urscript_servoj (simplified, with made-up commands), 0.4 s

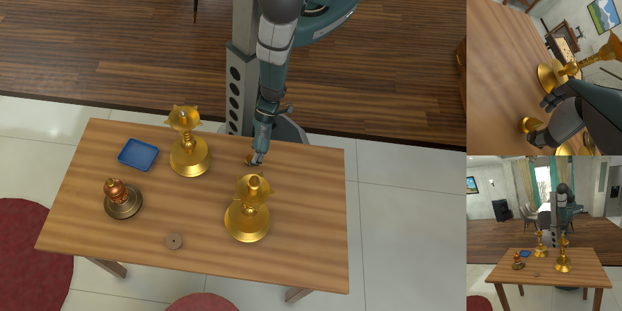R joints 65 64 134 -57 -24, 213 -335 65, -19 -18 -97, 69 -72 0, 49, tips 15 15 124, 22 79 125, 4 78 126. Torso joints 763. Base. Camera 565 -776 1033, -35 35 -87, 67 74 2
servoj([1.1428, 1.1233, 2.3315, -1.0020, -0.4218])
rq_move(126)
set_thumb([0.015, 0.015, 0.124])
set_index([0.022, 0.079, 0.125])
set_middle([0.004, 0.078, 0.126])
set_torso([0.763])
set_base([0.000, 0.000, 0.0000])

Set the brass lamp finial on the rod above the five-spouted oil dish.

servoj([1.1632, 1.2295, 2.2482, -1.0250, -0.4207])
rq_move(163)
set_thumb([0.015, 0.021, 0.124])
set_index([0.022, 0.071, 0.125])
set_middle([0.004, 0.068, 0.126])
set_base([0.000, 0.000, -0.0001])
